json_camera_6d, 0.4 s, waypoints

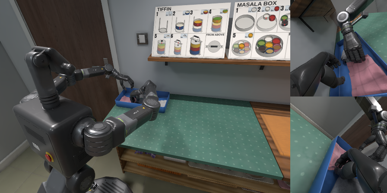R -84 48 1216, -8 74 67, -92 -32 23, 4, tips 15 39 124, 21 57 126, 4 58 126, -13 61 123, -31 61 111. L -138 -68 1264, 31 83 47, -95 21 25, 38, tips 15 -21 124, 21 -73 125, 4 -73 125, -12 -74 122, -27 -76 110. Base. Camera 1509, -7 -83 -55
{"right": {"position": [-0.084, 0.048, 1.216], "rotation": [-0.385, 0.595, -0.706, -0.919, -0.317, 0.234], "gripper": 0.004, "thumb": [0.015, 0.039, 0.124], "index": [0.021, 0.057, 0.126], "middle": [0.004, 0.058, 0.126], "ring": [-0.013, 0.061, 0.123], "little": [-0.031, 0.061, 0.111]}, "left": {"position": [-0.138, -0.068, 1.264], "rotation": [-0.104, 0.518, -0.849, -0.946, 0.212, 0.245], "gripper": 0.038, "thumb": [0.015, -0.021, 0.124], "index": [0.021, -0.073, 0.125], "middle": [0.004, -0.073, 0.125], "ring": [-0.012, -0.074, 0.122], "little": [-0.027, -0.076, 0.110]}, "base": [0.000, 0.000, 0.000]}

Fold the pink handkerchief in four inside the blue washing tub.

{"right": {"position": [-0.084, 0.041, 1.209], "rotation": [-0.374, 0.597, -0.710, -0.926, -0.283, 0.249], "gripper": 0.049, "thumb": [0.015, 0.015, 0.124], "index": [0.021, 0.078, 0.125], "middle": [0.004, 0.079, 0.125], "ring": [-0.012, 0.079, 0.122], "little": [-0.028, 0.081, 0.109]}, "left": {"position": [-0.137, -0.065, 1.262], "rotation": [-0.113, 0.510, -0.853, -0.952, 0.190, 0.240], "gripper": 0.038, "thumb": [0.015, -0.021, 0.124], "index": [0.021, -0.074, 0.125], "middle": [0.004, -0.073, 0.125], "ring": [-0.012, -0.074, 0.122], "little": [-0.027, -0.076, 0.110]}, "base": [0.000, 0.000, 0.000]}
